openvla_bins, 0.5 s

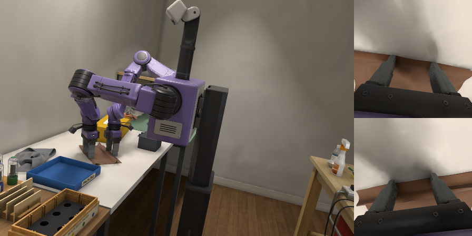R -339 174 1460, -15 96 23, 57 27 -77, 69. L -438 174 1386, -13 96 25, -57 -27 77, 69. Base. Camera 554, 17 -96 -22

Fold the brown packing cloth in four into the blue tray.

126 124 125 126 127 131 188 131 124 129 127 128 129 188 128 128 128
